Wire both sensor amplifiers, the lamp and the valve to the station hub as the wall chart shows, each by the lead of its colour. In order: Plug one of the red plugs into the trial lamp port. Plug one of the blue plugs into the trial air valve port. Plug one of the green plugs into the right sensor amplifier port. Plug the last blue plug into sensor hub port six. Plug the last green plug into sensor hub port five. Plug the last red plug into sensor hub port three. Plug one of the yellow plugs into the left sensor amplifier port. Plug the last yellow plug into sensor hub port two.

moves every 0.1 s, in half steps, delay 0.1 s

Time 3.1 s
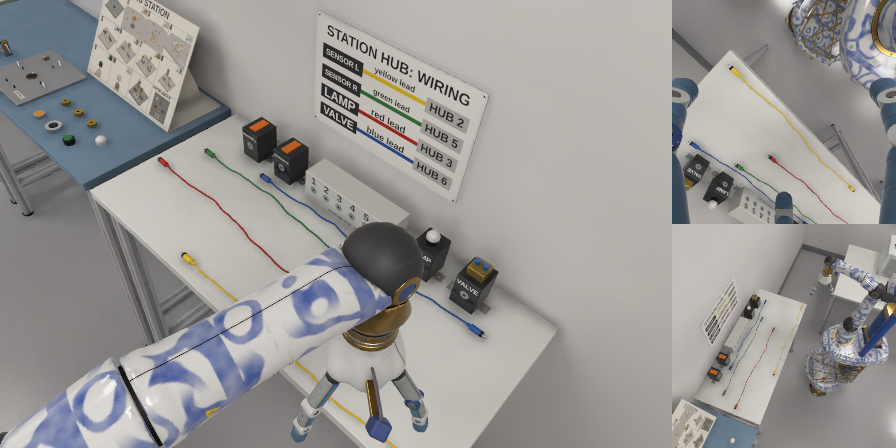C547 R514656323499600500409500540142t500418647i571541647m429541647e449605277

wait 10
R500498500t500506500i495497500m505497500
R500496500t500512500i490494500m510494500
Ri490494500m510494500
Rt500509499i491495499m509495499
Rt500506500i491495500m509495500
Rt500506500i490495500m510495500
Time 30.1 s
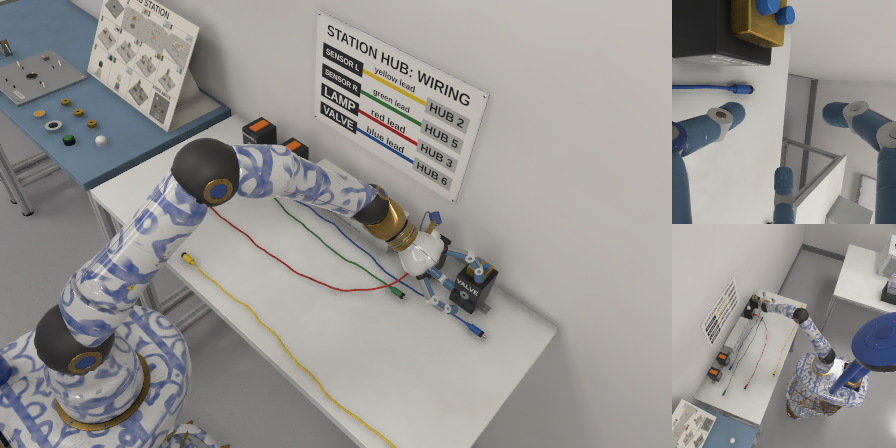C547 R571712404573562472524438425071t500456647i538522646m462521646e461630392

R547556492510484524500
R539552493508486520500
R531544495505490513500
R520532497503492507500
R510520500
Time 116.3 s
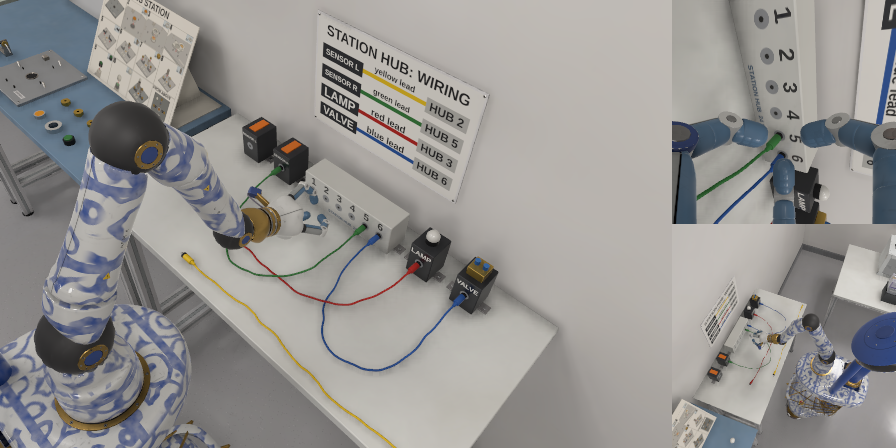C547 R498715459558545568569429488029t500477633i519512633m480511633e438615389

R437484516500460510500
R437488519497462510500
R435492525496462512500
R437496526493462513500
R439500527492462511500
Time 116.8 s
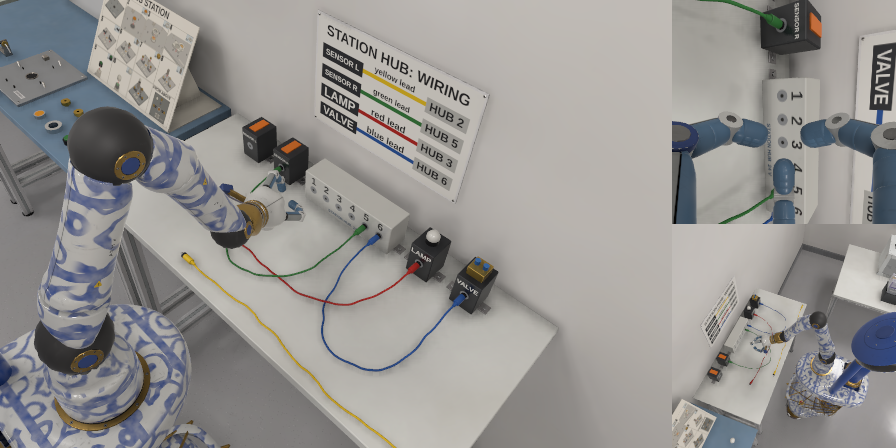C547 R480712464528549582576436513029t500477633i519512633m480511633e436611380

R437500529492462511500
R437502529490464510500
R437506529489464509500
R436514528486464510500
R436522528483466507500
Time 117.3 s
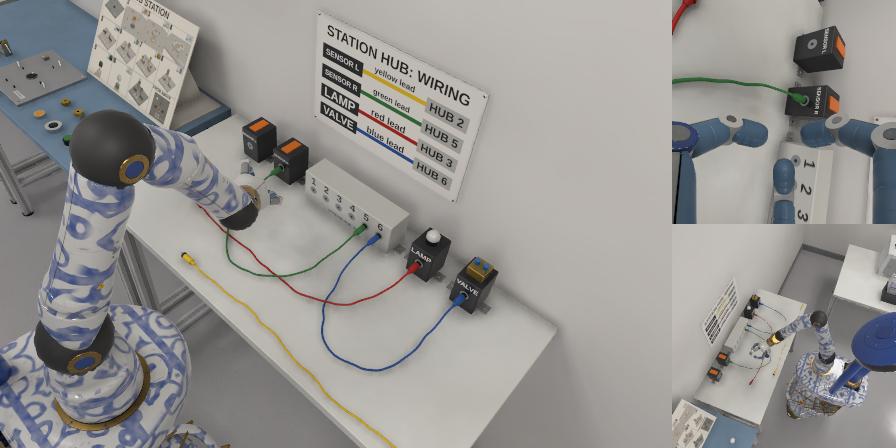C547 R463712471497558582572445542029t500477633i519512633m480511633e437611380

R434532527479470505500
R431538527478470504500
R431542524477470501500
R431542524477470501500
R434544524478474499500
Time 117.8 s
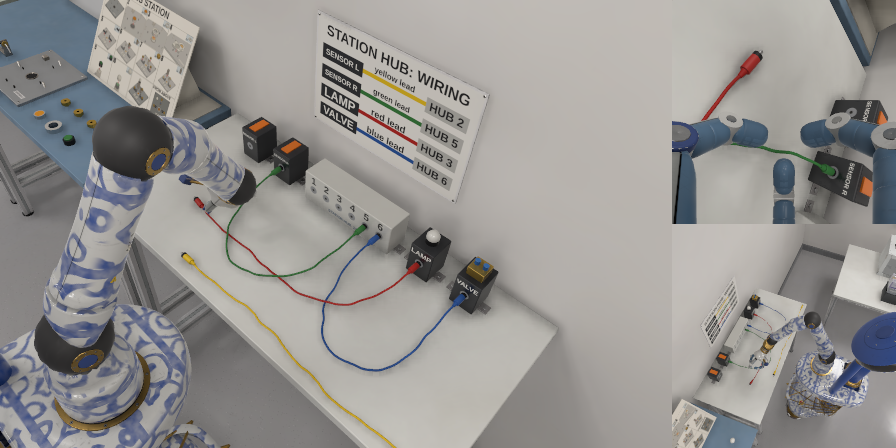C547 R445721477473571565558458570029t500477633i519512633m480511633e440615388

R439544523480476498500
R450540521485480497500
R464536516490486497500
R479526509494492498500
R488518506
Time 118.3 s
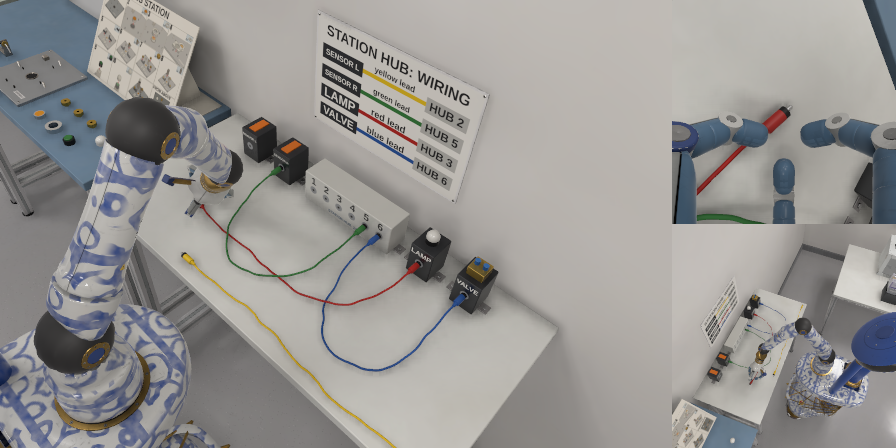C547 R430733482463580547542469585029t500477633i519512633m480511633e439621401

hold
hold
hold
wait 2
R499502502
R499502504
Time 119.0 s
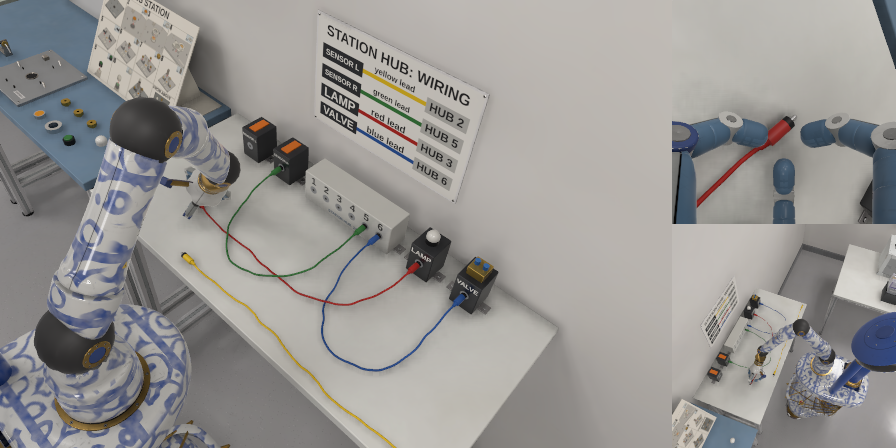C547 R429735483462581546541470586029t500477633i519512633m480511633e439623403

R499504504
R498506506
R498508506
R500508507
R498508506
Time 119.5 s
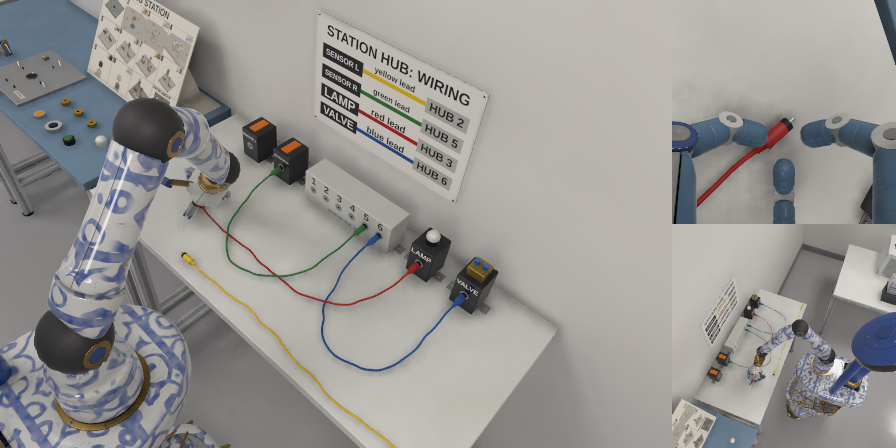C547 R428736485463581546541470586029t500477633i519512633m480511633e439624405

R498508506
R498508506
R499508504
R499508502498500499500
R500508500
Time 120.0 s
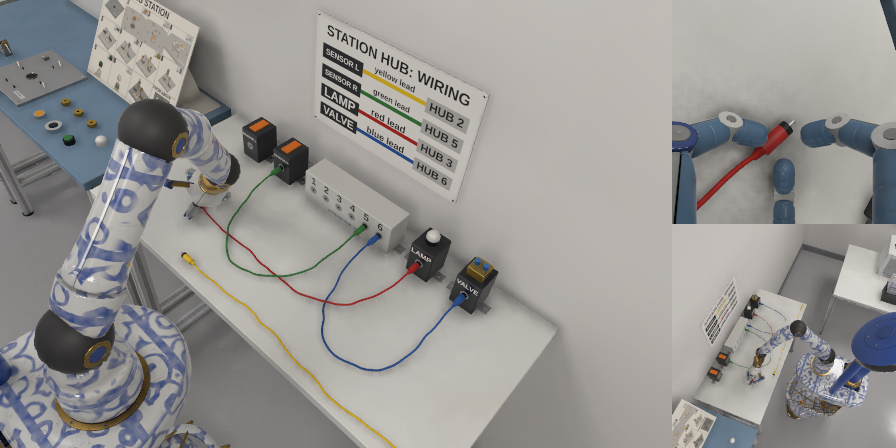C547 R428739486462581546541470586029t500477633i519512633m480511633e440626407

R500508500
R500506500
R500506500
R500506500
R500506500
